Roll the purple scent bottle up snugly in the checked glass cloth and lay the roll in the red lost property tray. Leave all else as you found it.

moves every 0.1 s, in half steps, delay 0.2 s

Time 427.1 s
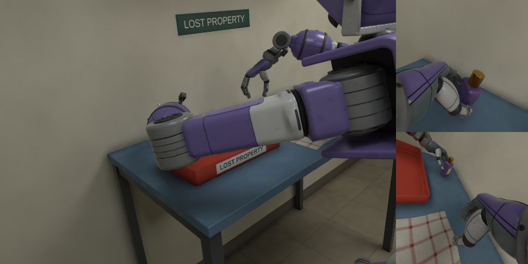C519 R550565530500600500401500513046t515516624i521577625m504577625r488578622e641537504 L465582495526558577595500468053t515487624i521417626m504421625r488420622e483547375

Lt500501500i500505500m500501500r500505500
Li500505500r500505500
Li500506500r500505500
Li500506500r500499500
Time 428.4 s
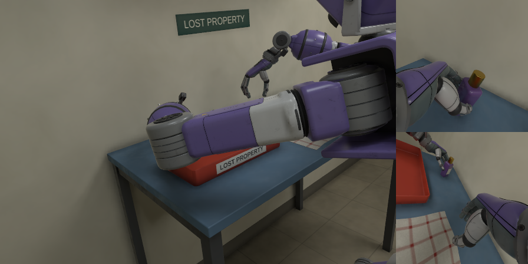C519 R550565530500600500401500513046t515516624i521577625m504577625r488578622e641537504 L465582495526558577595500468043t516484624i521427626m504426625r487430622e483547375

L500486500e497486501
L500468500e496476501
L500448500e494468498
L500438500e495466496
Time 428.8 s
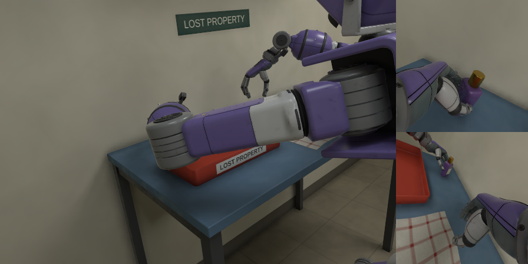C519 R550565530500600500401500513046t515516624i521577625m504577625r488578622e641537504 L465580495526558577595500468043t515485624i521427625m504427625r487431621e483545375

L500434500e496464494
L500436500e497466497
L500450500e498474499
L500458500e499480497
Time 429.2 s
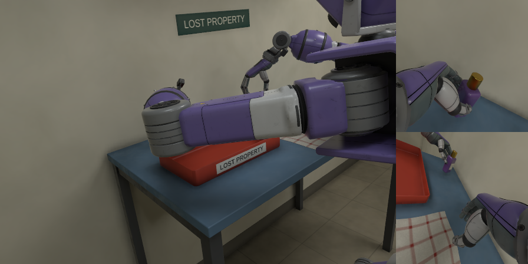C519 R550565530500600500401500513046t515516624i521577625m504577625r488578622e641537504 L465568495526558577595500468043t514484624i521427625m504427625r487431621e482538375

L501480498e499492502
Le500496500
L500500500
hold
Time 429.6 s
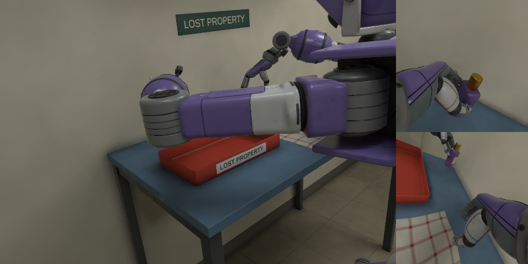C519 R550565530500600500401500513046t515516624i521577625m504577625r488578622e641537504 L465561495526558577595500468043t514484624i521427625m504427625r487431621e482536375

hold
B499497499
B496492498
B492486496
